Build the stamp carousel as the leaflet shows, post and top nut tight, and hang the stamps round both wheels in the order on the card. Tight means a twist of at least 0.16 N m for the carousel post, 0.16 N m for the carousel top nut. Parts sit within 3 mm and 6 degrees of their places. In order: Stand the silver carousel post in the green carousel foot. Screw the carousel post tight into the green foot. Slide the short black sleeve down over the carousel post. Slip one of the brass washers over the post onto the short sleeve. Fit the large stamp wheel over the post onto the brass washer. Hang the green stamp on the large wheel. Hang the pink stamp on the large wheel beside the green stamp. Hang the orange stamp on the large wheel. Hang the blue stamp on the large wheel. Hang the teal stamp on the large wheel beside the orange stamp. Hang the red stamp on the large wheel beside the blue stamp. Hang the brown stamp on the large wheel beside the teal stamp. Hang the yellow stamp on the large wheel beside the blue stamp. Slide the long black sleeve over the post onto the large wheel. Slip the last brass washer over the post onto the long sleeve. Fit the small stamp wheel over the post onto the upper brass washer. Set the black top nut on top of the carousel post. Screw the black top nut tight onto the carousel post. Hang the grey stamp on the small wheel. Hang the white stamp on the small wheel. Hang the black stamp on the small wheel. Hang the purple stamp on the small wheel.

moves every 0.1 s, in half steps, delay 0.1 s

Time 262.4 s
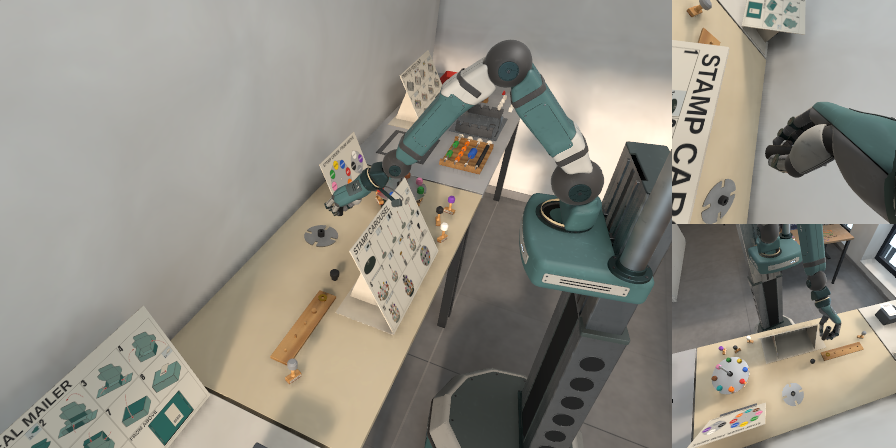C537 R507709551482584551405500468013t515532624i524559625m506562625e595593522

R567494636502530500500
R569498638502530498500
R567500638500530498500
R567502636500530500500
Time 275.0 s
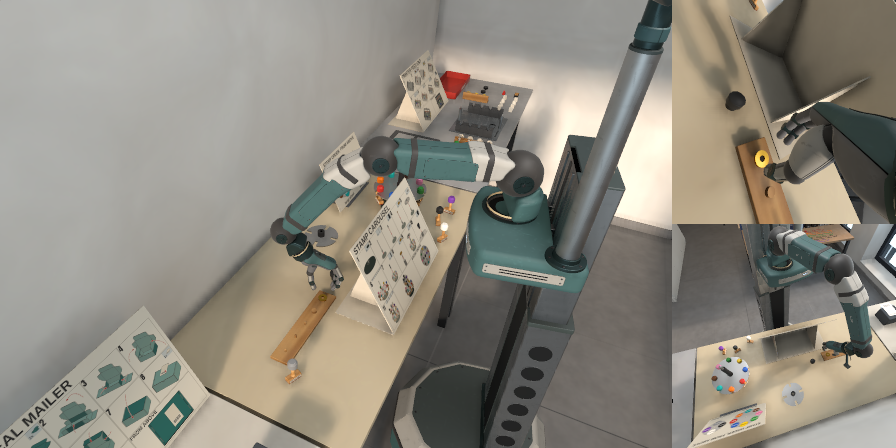C537 R491768523500599489600501508042t515518625i524576625m507576625e527655519

R498502500
hold
hold
hold
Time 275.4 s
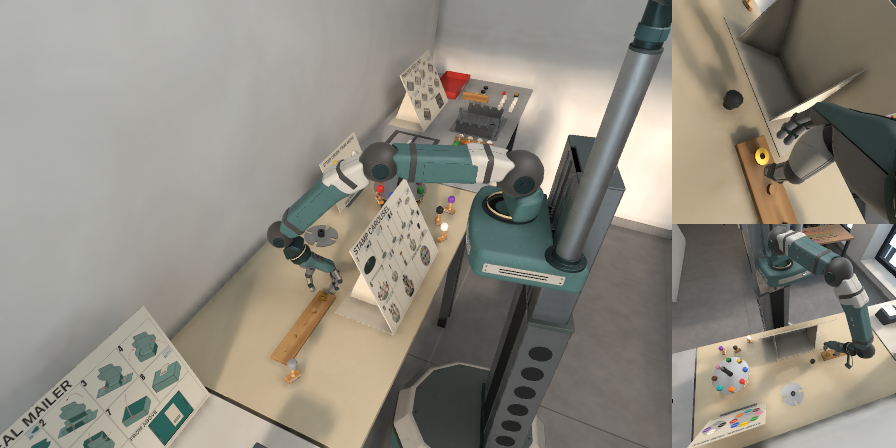C537 R490768523501600490600500507042t515518625i524576625m507576625e527656519

hold
hold
hold
R500500502
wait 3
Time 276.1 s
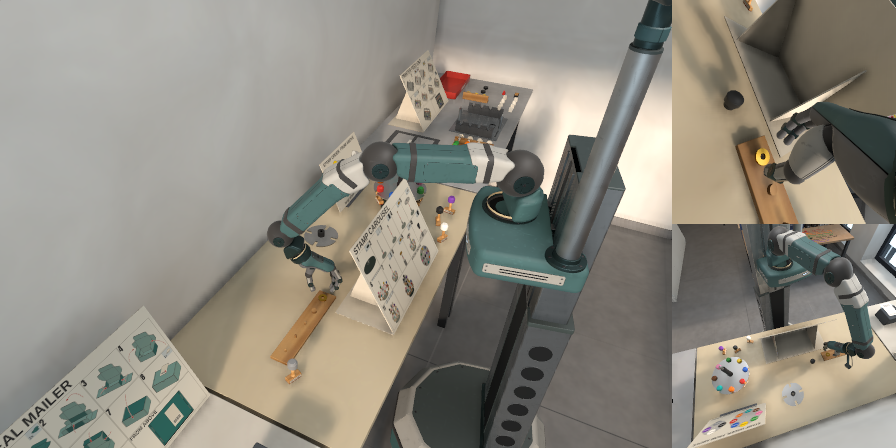C537 R490768523501599490600500507042t515518625i524576625m507576625e527656519

R500506502
R502514502
R502526502
R500536502
R500540502
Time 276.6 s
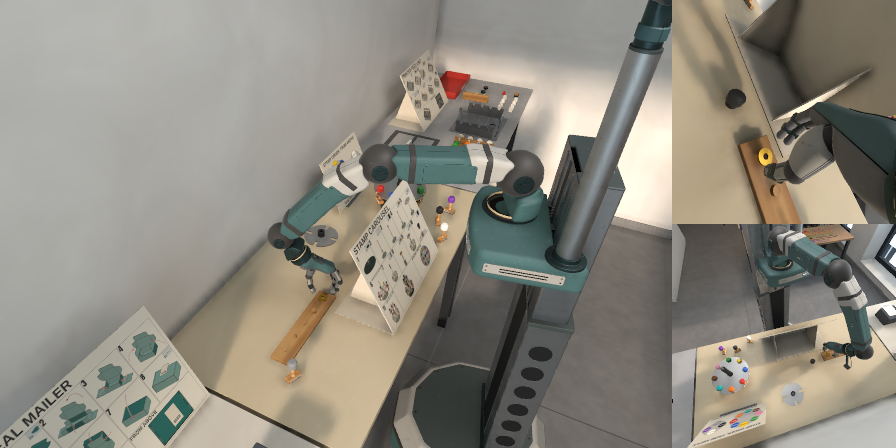C537 R490772524501599490600499507042t515518625i524576625m507576625e527661519

R500534502t500507500i500495500m500495500
R500524500
R500514498t500506500i500495500m500495500
R500506498t500506500i500495500m500495500
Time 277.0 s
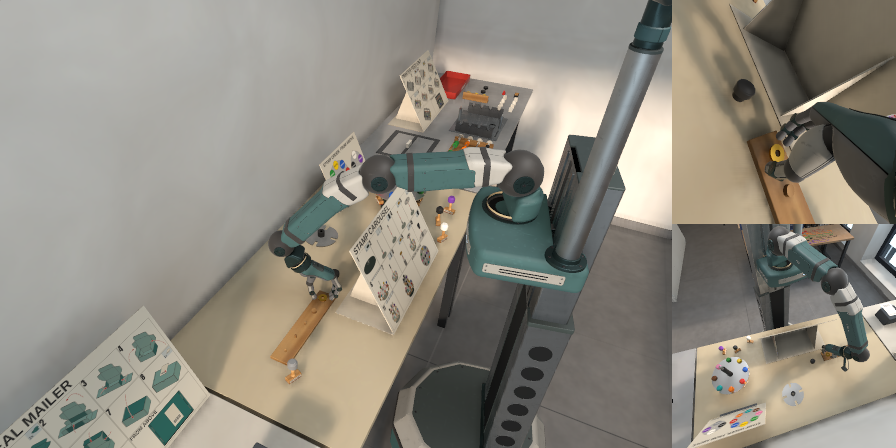C537 R490778524501599490600499507032t515524625i524572625m507572625e527666519

Rt500505500i500495500m500495500
Rt500505500i500495500m500495500
Rt500505500i500495500m500495500
Rt500500499i500495500m500499500
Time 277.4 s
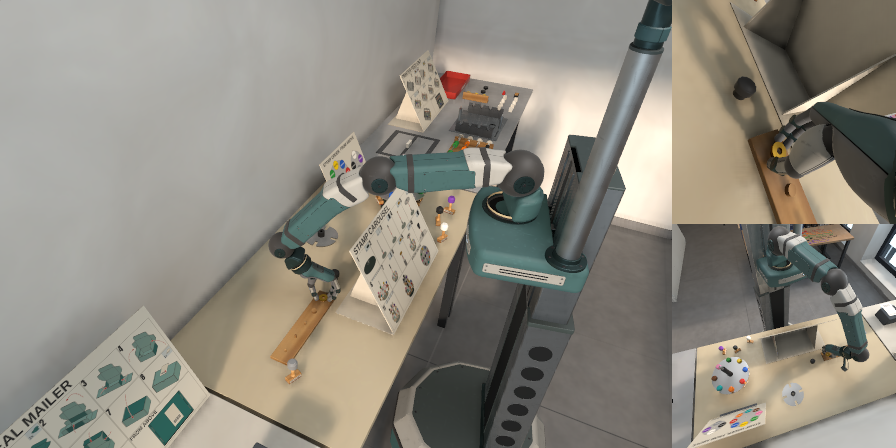C537 R490778524501599490600500507023t515529625i524566625m507567626e527666519

Rt500502499i500499500m500498499
Rt500508498i500498499m499496498
Rt501514497i499496499m499494498
Rt501517495i499493498m499492497
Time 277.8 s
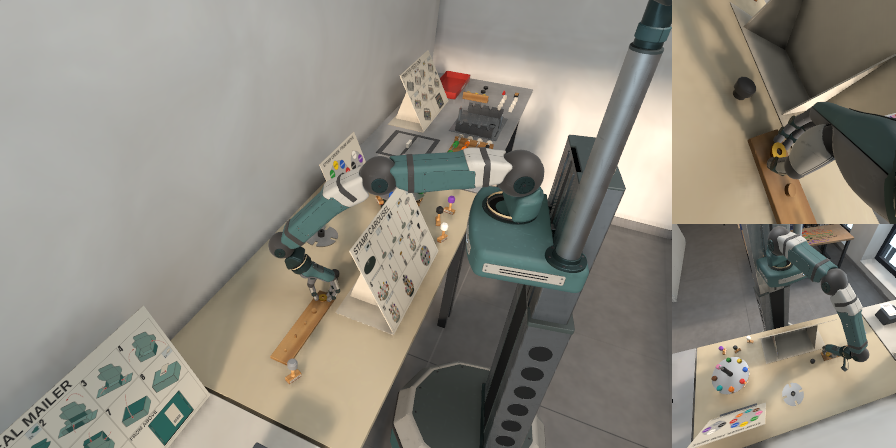C537 R490778524501599490600500507021t515530625i524565625m506566625e527666519

Rm500492497
hold
Rt500510498i499495499m500493498
hold
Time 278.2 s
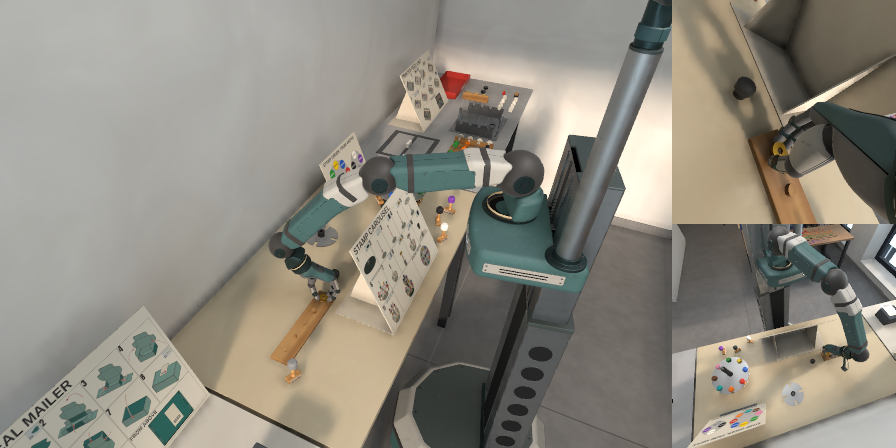C537 R490778524501599490600500507019t516531624i524564625m506566626e527666519

hold
Rt500511497m500494498
hold
hold
R500494502
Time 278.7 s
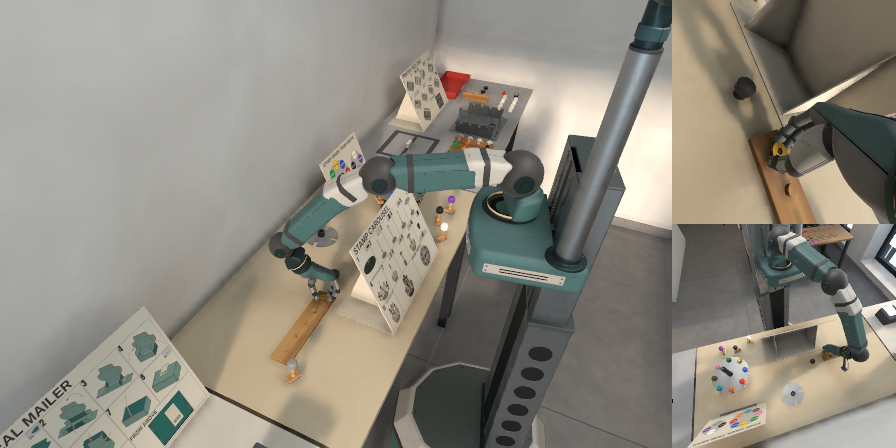C537 R490778524501599490600500507019t516531625i524564626m506566626e527666519

R500484502
R498466502500500502500
R498452504498498502500
R499442518492494506500
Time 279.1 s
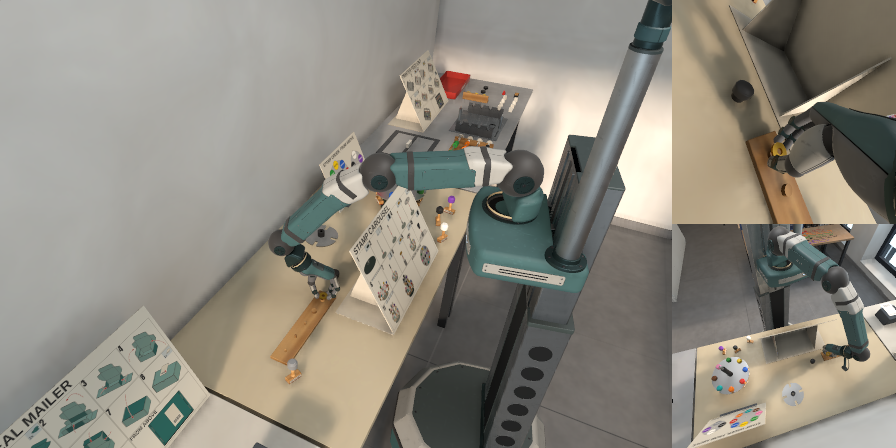C537 R490772524500599489600501508019t516531625i524564626m506566626e527659519

R504438538485488513500
R516434567477480523500
R533434590470472530500
R552434607470466536500t500513496i499495498m500493497
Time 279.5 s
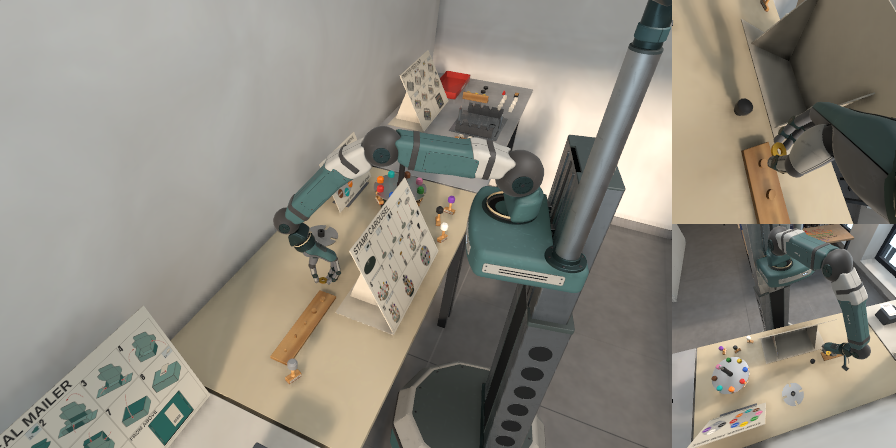C537 R492761533490597477598514517019t516531625i524564626m506566626e531638529

R564438612476462541500t500514495i499494498m500492497
R572440610482460543500t500515495
R576444608490458542500
R577446606496458538500
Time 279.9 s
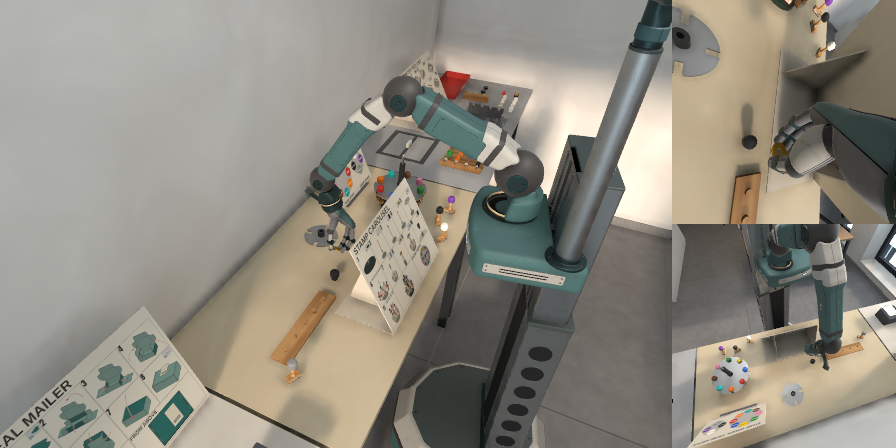C537 R505748556472586457581545537019t515531624i524564625m507566626e547615546

R577448606502458536500
R575450604510456533500
R574452606516456529500
R576452608521456525500
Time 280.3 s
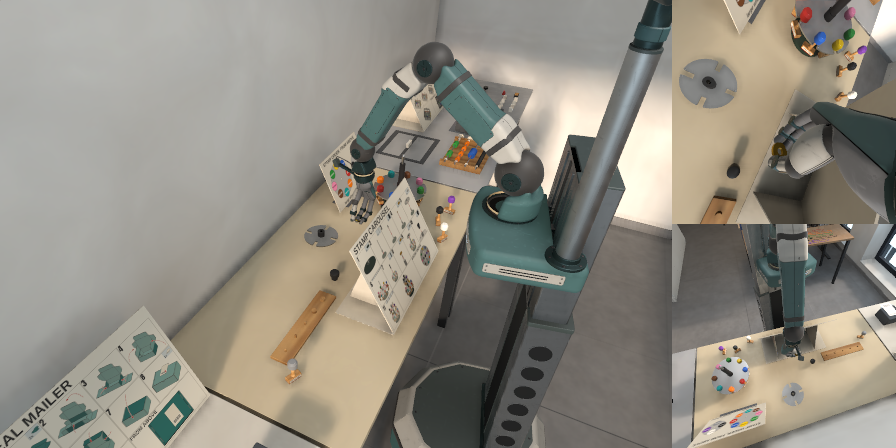C537 R522736581466580450549560563019t515531624i524564625m507566626e565602555

R576452608525454519500
R576454610531452516500
R578456610536452510500
R578458612538452504500
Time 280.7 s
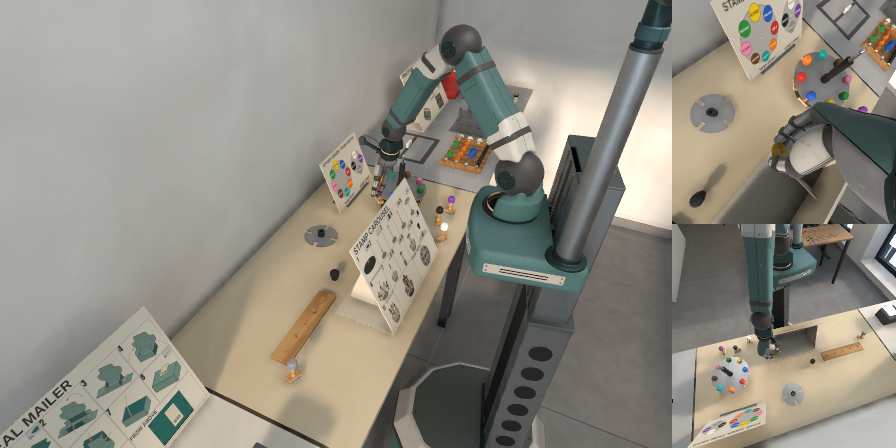C537 R536728601471585455521551583019t515531624i524564625m507566626e580596560

R578460612540452498500
R578464612542450492500
R576468612543452486500
R572476614543454482500
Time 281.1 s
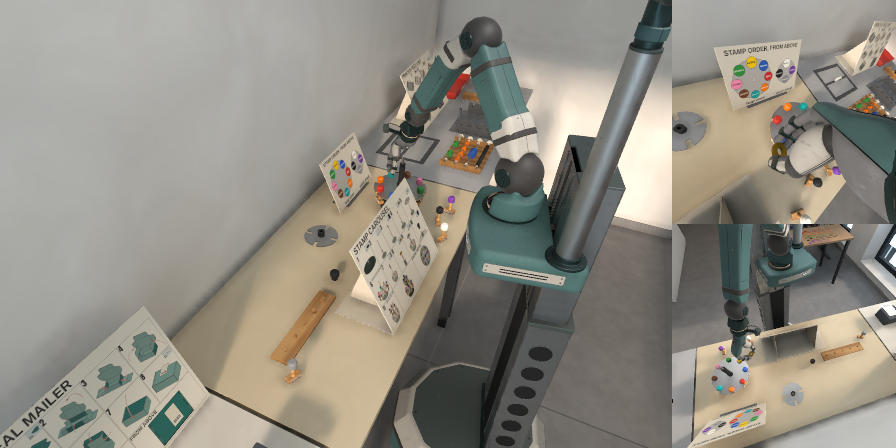C537 R552720624486595473490525596019t515531624i524564625m507566626e590594562

R566486612539458478500
R553500597533464480500
R538510578527474481500
R521514551517484489500
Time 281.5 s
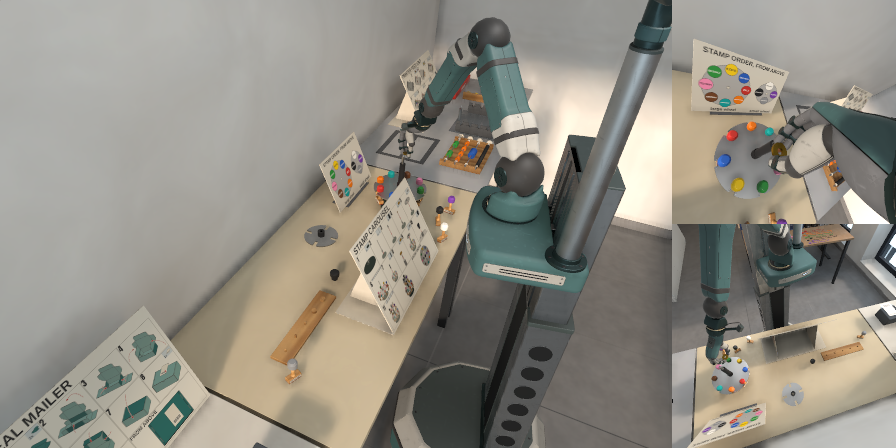C537 R565718646503600497466504594019t515531624i524564625m507566626e594598569

R510512531508492494500
R503506512504496498500t501512496
R502502504t501510498i499496499m500494498
hold
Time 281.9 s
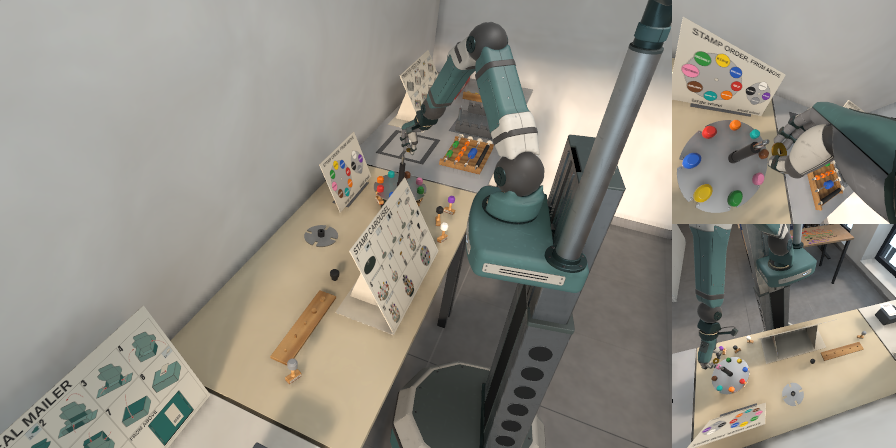C537 R567720652508600503460500592019t515531624i524564625m507566626e594600571

hold
Rt500511497
R498500498500500500500
hold
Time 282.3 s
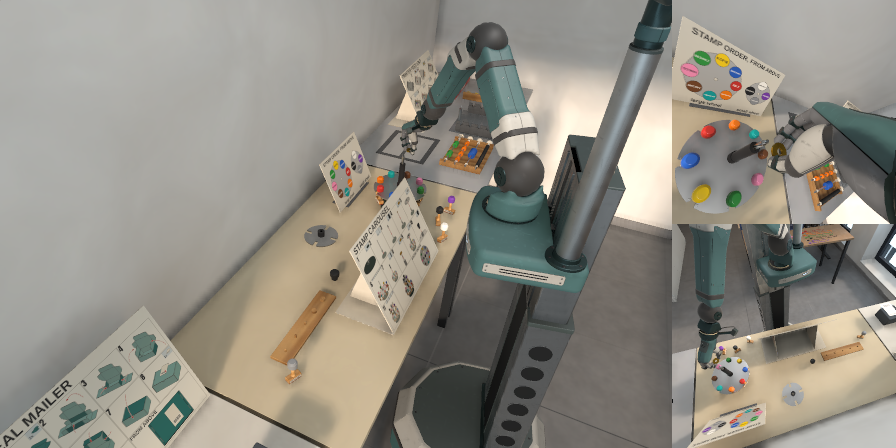C537 R567720652508600503460500592019t515530625i524564625m507566626e594600571

R500500500
hold
R500500500
R496500500
R490502501500498500500
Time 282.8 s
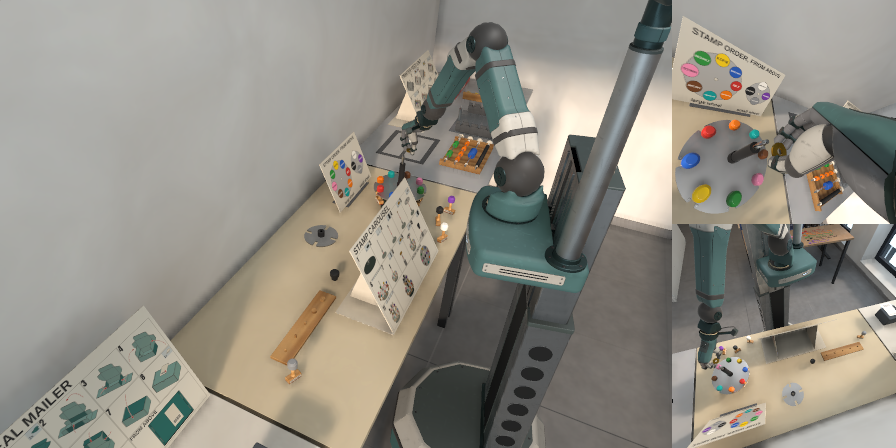C537 R567720652508600503460500592019t515530625i524564625m507566626e594600571

R484506503500496500500
R478510505500496500500
R478514505502496500500
R484518503502496500500
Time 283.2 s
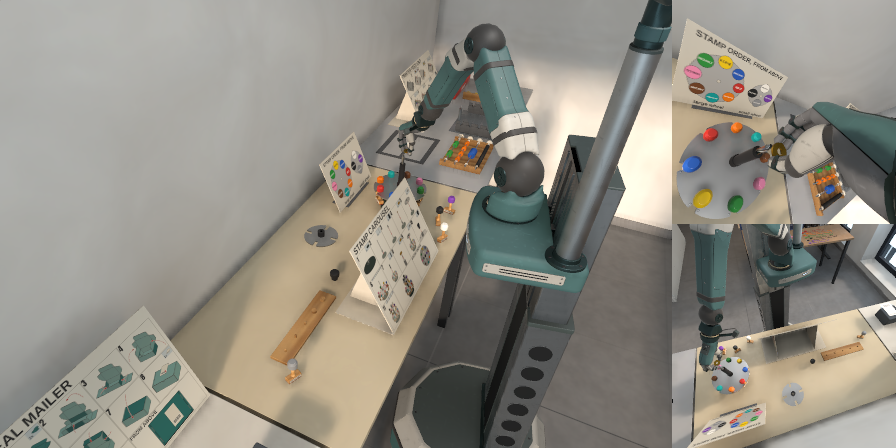C537 R563722653508600503458500591019t515530625i524564625m507566626e592602573

R490520499
R496518500
R498516500
R500514500
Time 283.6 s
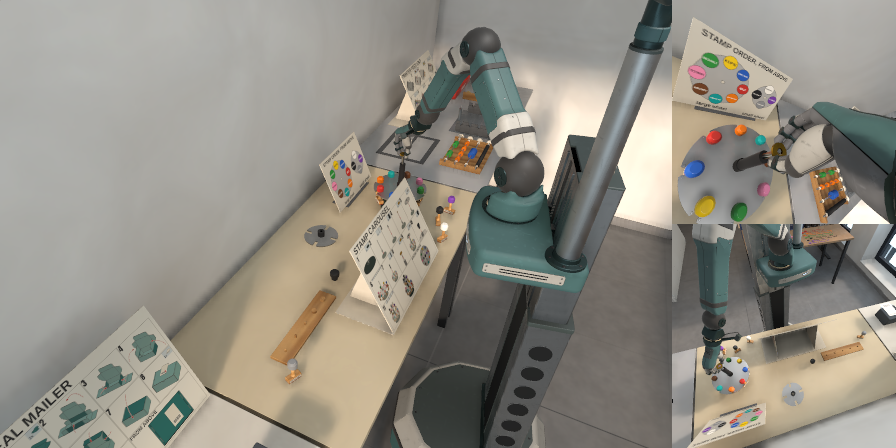C537 R562726653508600504457499590019t515530625i524564625m507566626e591604575

R500510500
R500506500
hold
R500502500
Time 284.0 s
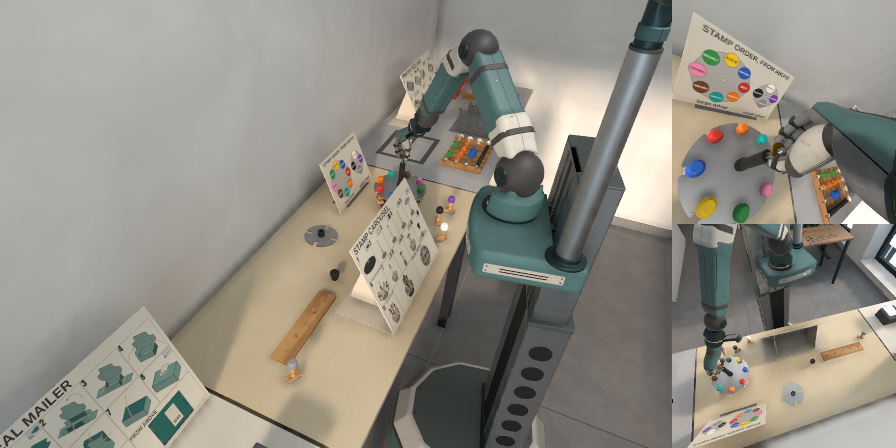C537 R561728653508600504457499590019t515530625i524564625m507566626e591605576

hold
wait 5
R500498498
hold
R500500498
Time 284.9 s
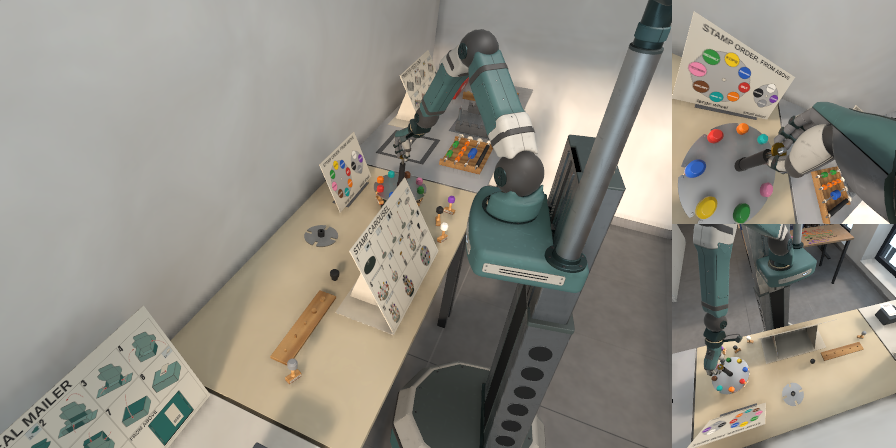C537 R562728653508600504457499590019t515530625i524564625m507566626e591605575

hold
hold
R500508500
R500518500
R500528500
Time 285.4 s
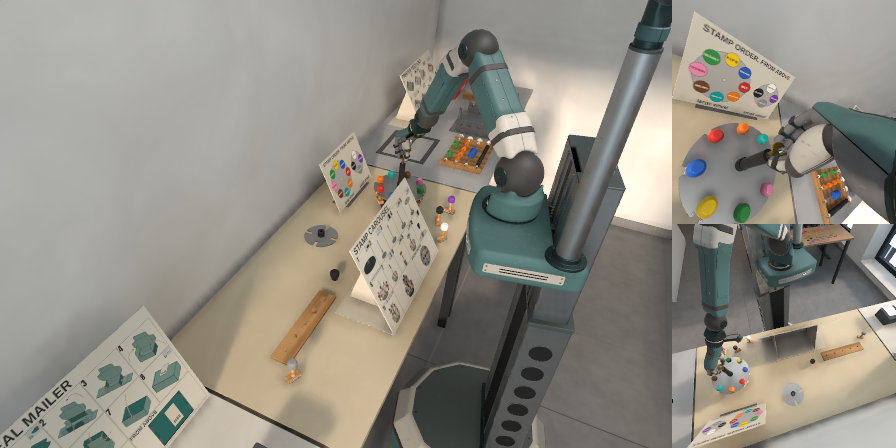C537 R561729653508600504457499590019t515531625i524564625m507566626e591606576

R500532500
R500524498
R500514498
hold
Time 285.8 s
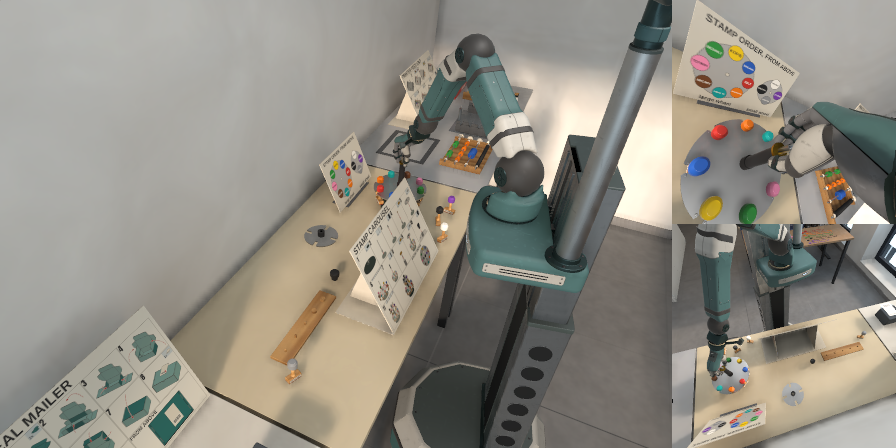C537 R561734653508600504457499590019t515531625i524564625m507566626e590609579

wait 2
Rt501508498i500497499m499495498
Rt500503500i500499500m500498500
Rt500499500i500501500m500501500
Rt500497500i500503500m501503500
Rt500495500i500505500m500505500
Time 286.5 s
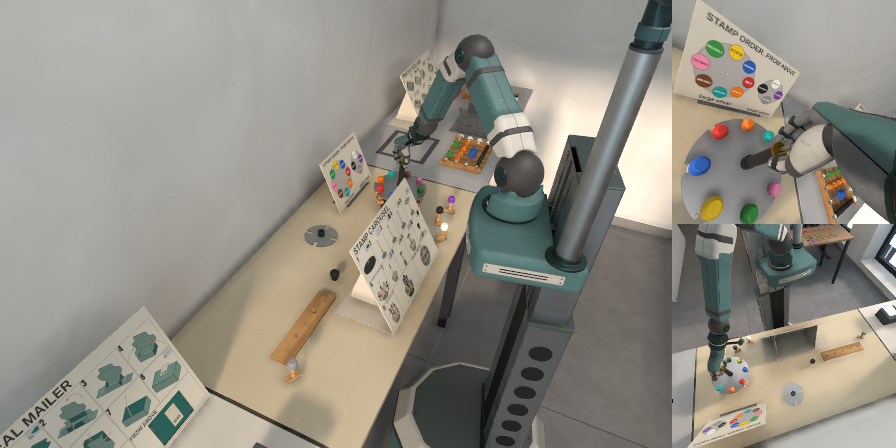C537 R561734653507600504457499590022t515529625i524565625m507567626e590609579

Rt500489499i500510499m500510499
Rt500492499i500507500m500506499
Ri500503500m500502499
Rt500499500
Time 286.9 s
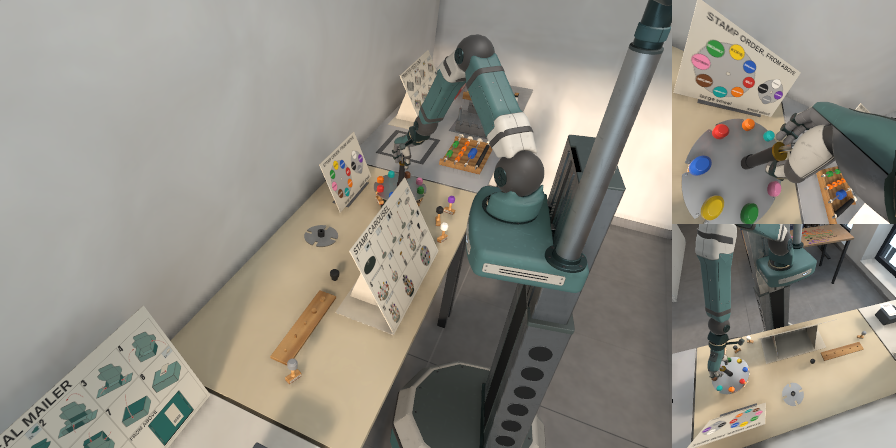C537 R561734653508600504457499590040t515520624i524574625m507576625e590609579

R502500502
hold
R500500500
hold
hold
